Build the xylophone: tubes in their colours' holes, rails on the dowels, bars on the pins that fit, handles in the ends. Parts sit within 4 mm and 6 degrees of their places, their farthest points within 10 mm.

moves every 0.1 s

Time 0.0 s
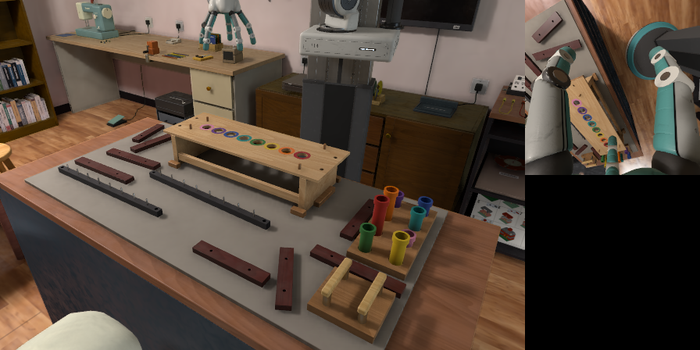C530 R470557574500600500593500464158t500410647i585472647m553573647r447573647l415472647e550442610

hold
Ri502499499l498499499
Ri510497495l490497495
R500499501i519494489l481494489
Ri519494489l481494489
Ri516495489l484495489
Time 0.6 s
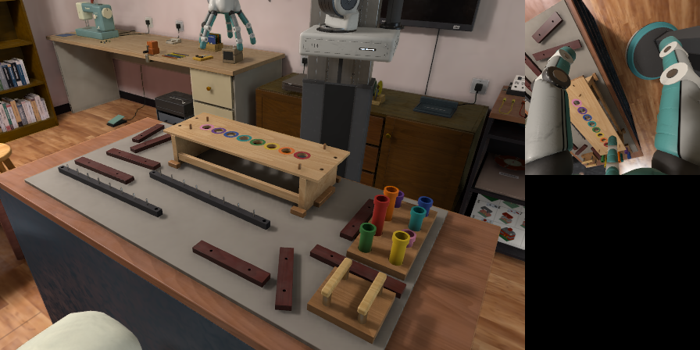C530 R470557574500600500593500464158t500410647i601467639m553573647r447573647l399467639e550442610

R501500500i512496490l488496490
hold
hold
hold
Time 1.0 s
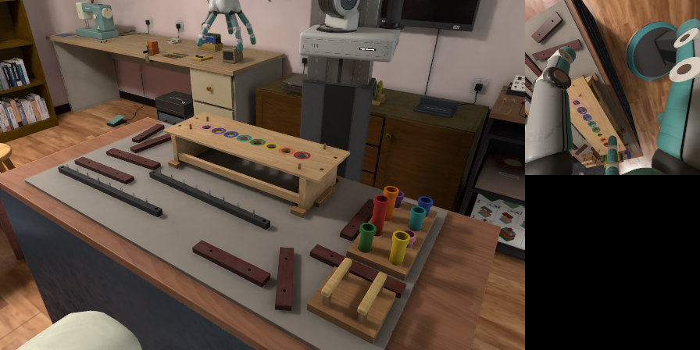C530 R471557574500600500593500464158t500410647i612464629m553573647r447573647l388464629e550442610

B503499500
B511498500
B523496500
B533494500
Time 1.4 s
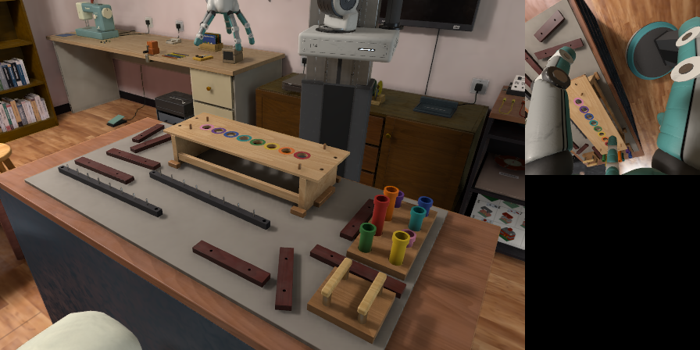C530 R469557571500600500593500464158t500410647i613463629m553573647r447573647l387463629e547442606

B541493500
B546492500
B548491500
B546491500
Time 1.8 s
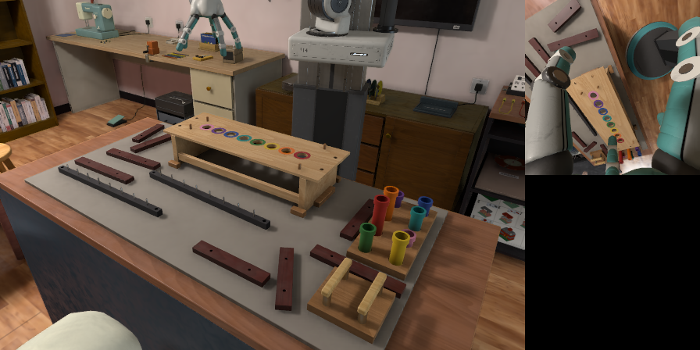C530 R458557553500600500593500464158t500410647i613463629m553573647r447573647l387463629e537442589

B542493500
B536494500
B527495500
B517497500
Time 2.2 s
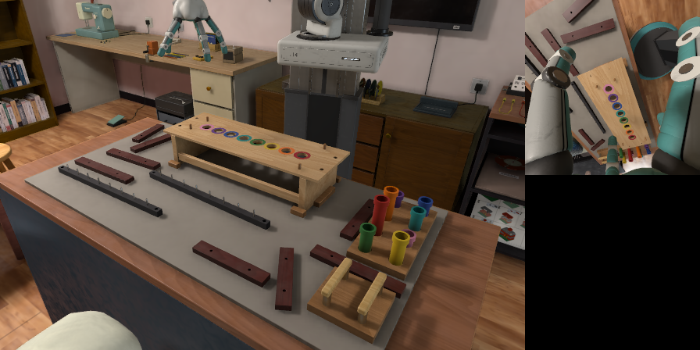C530 R449558539500600500593500464158t500410647i613463629m553573647r447573647l387463629e529442575

hold
hold
B500500500
R500502500
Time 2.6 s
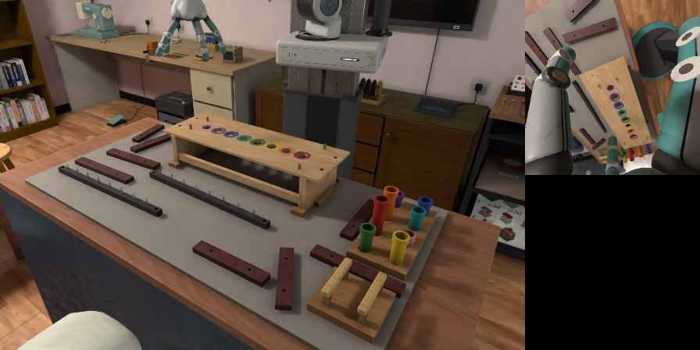C530 R449557538500600500593500464158t500410647i613463629m553573647r447573647l387463629e528442574

R499510498e498509499
R500518499e500518500
R501523501e499522500
R500524501e498521499
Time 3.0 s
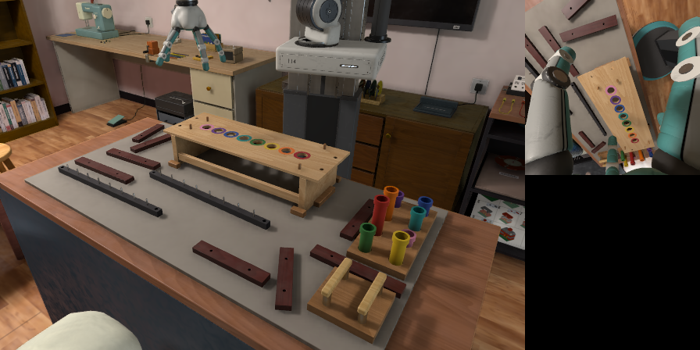C530 R448565537500600500593500464158t500410647i613463629m553573647r447573647l387463629e527449573

R500521501e499520500
R500518501e501520500
R500515501e502520501
R500510500e503516501
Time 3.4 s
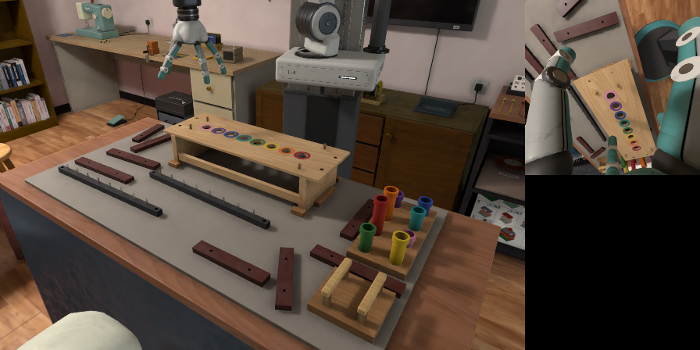C530 R448574538500600500593500464158t500410647i613463629m553573647r447573647l387463629e527457573

hold
hold
hold
R501500501
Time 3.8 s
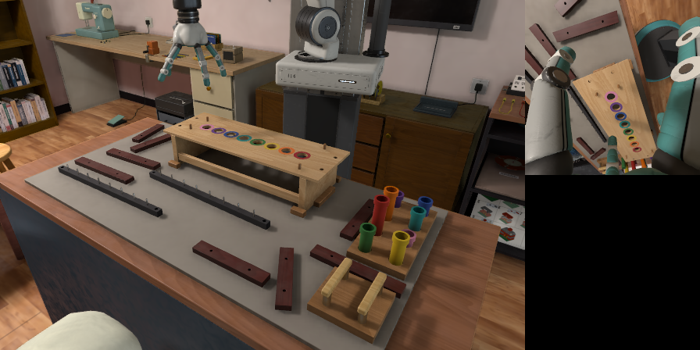C530 R448574537500600500593500464158t500410647i613463629m553573647r447573647l387463629e528459573

hold
R503500498t500504500m498497500r502497500
R507501494t500507500m496494500r504494500
R515503486500501500500t500510500m494492500r506492500
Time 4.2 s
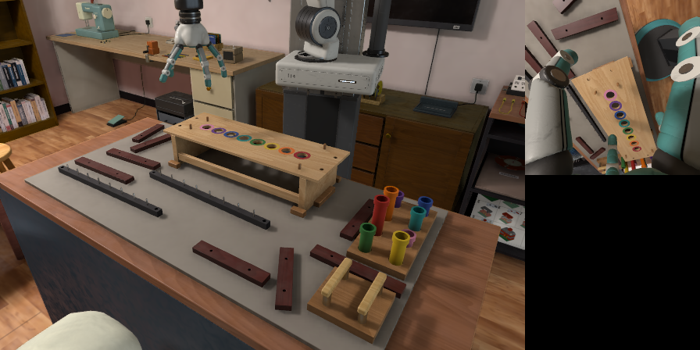C530 R450575535500600500593500463154t500415647i613463629m550568647r450568647l387463629e528459573

R524505476500502500500t500510500m494492500r506492500
R531506469500502500500t500509500m494492500r506492500
R535506465500502500500t500507500m494491500r506491500
R537507464500502500500t500505500m494491500r506491500
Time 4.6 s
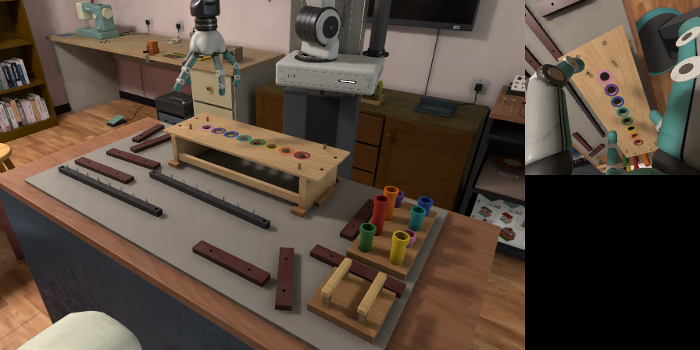C530 R464578521500600501592501461130t500426647i613463629m543558647r457558647l387463629e532459572

R537508464499502500500t500505500m494491500r506491500
R536508464499502499500t500506500m493491500r507491500
R536507464499502499500t500507500m493491500r507491500
R536507463499502500500t500508500m493491500r507491500
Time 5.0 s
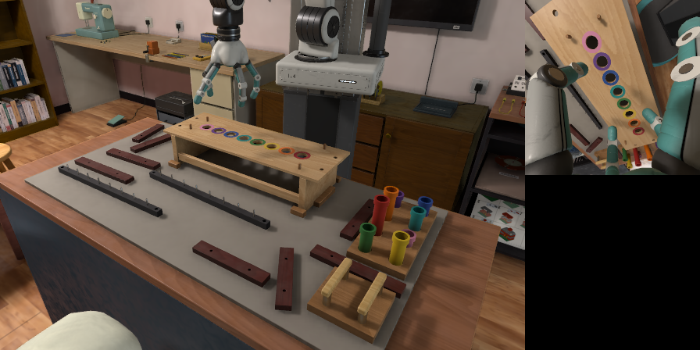C530 R480581505499600501591501458108t500433647i613463629m535548647r465548647l387463629e534459568

R537507463499502500500t500508500m493491500r507491500
R537507464499502499500t500508500m493491500r507491500
R536507464500502499500t500508500m493490500r507490500
R536507464500502499500t500508500m494491500r506491500
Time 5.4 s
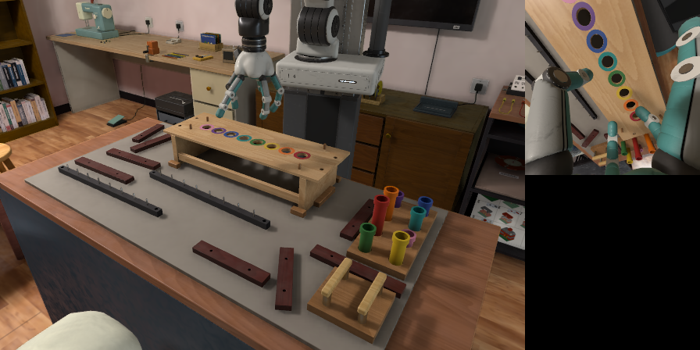C530 R497584489499600501589501455084t500443647i613463629m527538647r473538647l387463629e534460562

R536507464499502499500t500509500m497495500r503495500
R536507463499502500500t500510500m497496500r503496500
R536507464499502500500t500511500
R536507464499502499500t500503499m497496499r503496499
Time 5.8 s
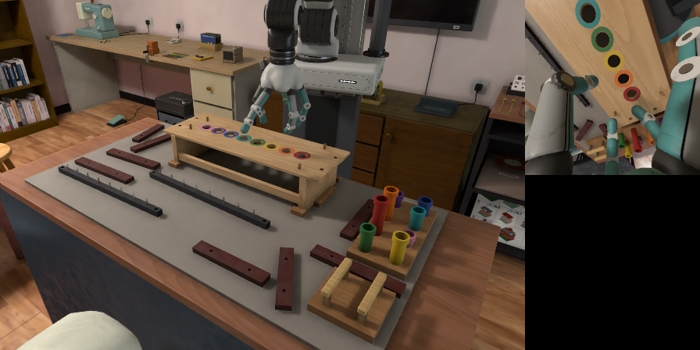C530 R513588473499600501588501452068t500455647i613463629m524533647r476533647l387463629e536463551

R536507464499502499500t500512496i499501502m493490496r507490496l501501502
R536507464499502499500t500503500i500500501m500500499r500500499l500500501
R536506465499502499500t500504500m499499500r501499500
R535506465499502500500t500499502m504505502r496505502
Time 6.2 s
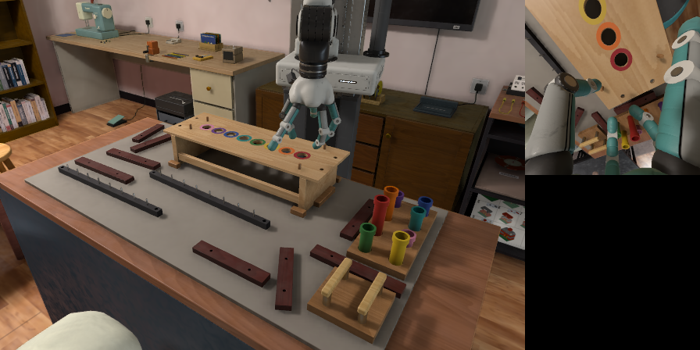C530 R529591456500600501586501449060t500460646i613463629m521529646r478529646l387463629e539468539

R535507465499502500500
R536507464499503499500
R536507464i501500499l499500499
R536507465500502500500
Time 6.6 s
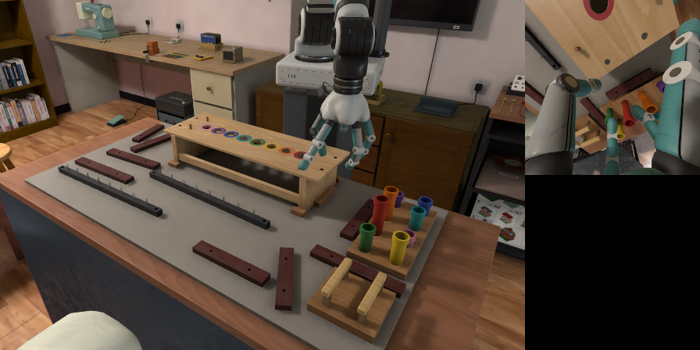C530 R546595440500600501584501446064t500460647i612464630m524532647r476532647l388464630e545475527

R536506465499502500500
R534506466499502499500
R532506468499502499500i502499498l498499498
R526505474
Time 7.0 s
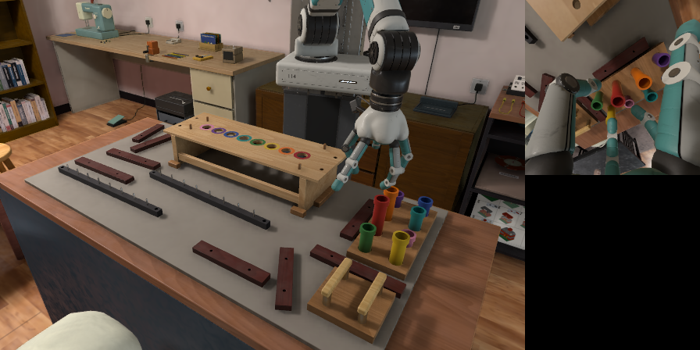C530 R561598425500600500583500444064t500460647i612464630m524532647r476532647l388464630e551486516

R517502483499501500500
R509500492i501500499l499500499
hold
hold
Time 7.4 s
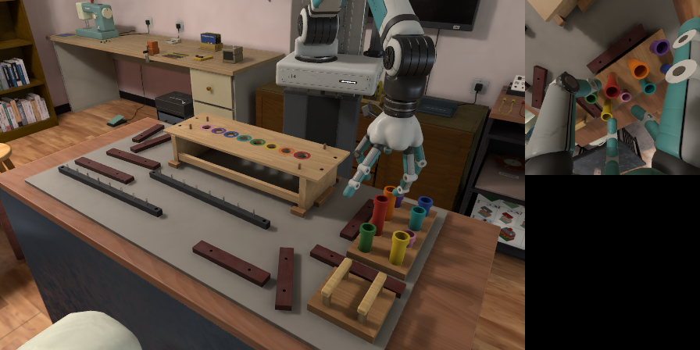C530 R564599422500600500582500443064t500460647i613464629m524532647r476532647l387464629e554490513

hold
R499499501
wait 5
R499497502
R499497503
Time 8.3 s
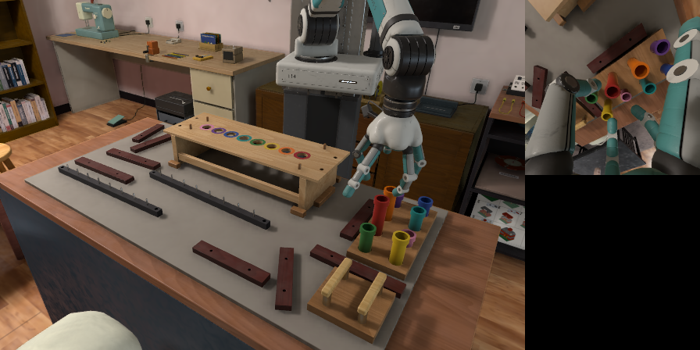C530 R564598422500600500582500443064t500460647i613464629m524532647r476532647l387464629e553490513

hold
hold
hold
R499504501t500504500m498497500r502497500
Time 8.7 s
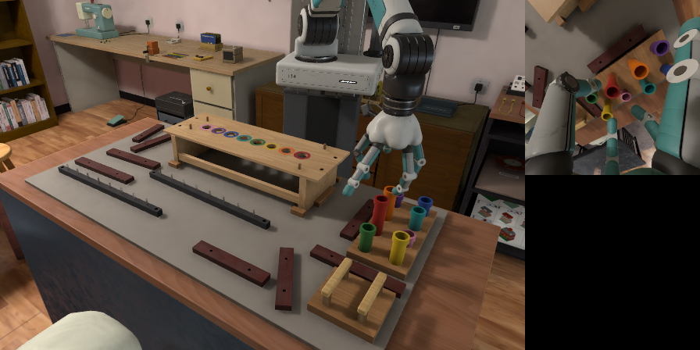C530 R564598422500600500582500443064t500460647i613464629m524532647r476532647l387464629e553490513

R499510501t500507500m496494500r504494500
R499518501t500510500m494492500r506492500
R499522500t500511500m493491500r507491500
R500519501t500512500m492490500r508490500
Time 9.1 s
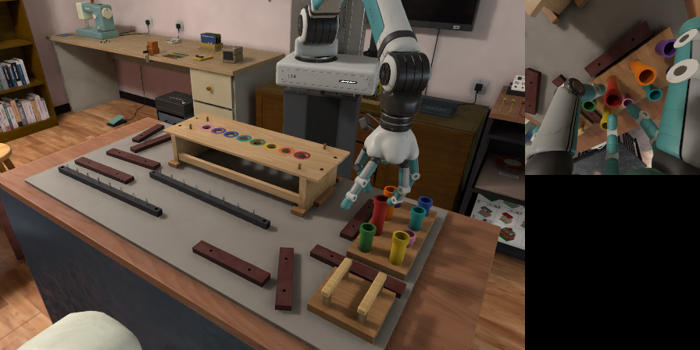C530 R564607422500600500582500443043t500471647i613464629m518524647r482524647l387464629e554493510

R500512501t500511500m493490500r507490500
R500506502t500508497i498500502m496494497r505494497l502500502
Rt500501500i499500500m499499500r501499500l501500500
R499499501t500508496i498500501m495494496r505494496l502500501
